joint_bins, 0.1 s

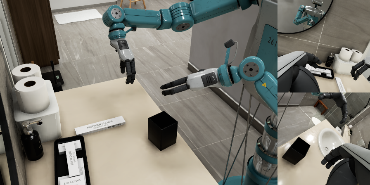R joints 61 29 -27 52 77 -97 -84, 553 -287 246, 5 1 -100, 0 100 1, 66, tips 15 6 124, 21 87 126, 4 87 125. L joints 30 13 -48 121 7 -67 94, 448 -70 314, 18 -82 -55, -98 -21 0, 96, tips 15 21 117, 21 -115 118, 4 -116 120. Torso joints 412. Camera 866 615 812, -31 -77 -56, -92 38 -1

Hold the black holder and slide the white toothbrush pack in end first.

128 129 129 131 128 128 129 177 128 128 128 128 128 128 128 128 128 128 128 128 129 127 127 128 255 128 128 128 128 128 128 128 128 128 121
